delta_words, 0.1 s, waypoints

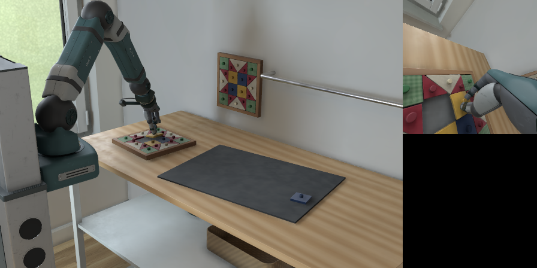R -188 665 1885, 13 99 -7, 22 4 97, 1, tips 15 34 124, 16 56 126, 6 43 69. Base. Camera 710, 0 34 94, 100 0 0

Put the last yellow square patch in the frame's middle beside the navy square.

R right 1 down 3 tipaway 0 close 1t501505498i500497500m500500500 B500500500
